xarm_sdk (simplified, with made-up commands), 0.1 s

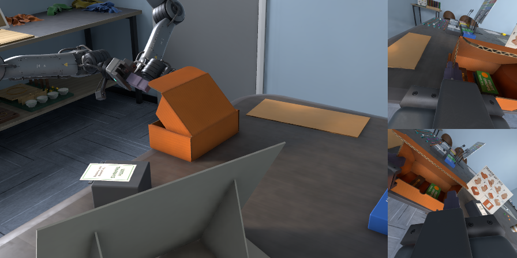R 472 -68 162, 98 -1 -18, 13 -65 75, 0. L 559 99 102, 98 1 -17, 2 -100 2, 2. Base. Camera 1396 -997 631, -57 70 -42, 78 62 -3
right.set_servo_cartesian([472.1, -67.8, 161.6, 103.5, -39.9, 80.4])
right.set_gripper_position(0)
left.set_servo_cartesian([559.2, 99.1, 102.0, 173.8, -80.0, 7.2])
left.set_gripper_position(19)
base.move(0.0, 0.0, 0.0)

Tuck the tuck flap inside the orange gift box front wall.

right.set_servo_cartesian([472.6, -59.7, 174.5, 101.7, -31.5, 83.0])
left.set_servo_cartesian([559.4, 99.1, 100.0, 173.5, -79.0, 7.5])
left.set_gripper_position(5)
base.move(0.1, 0.2, 0.0)
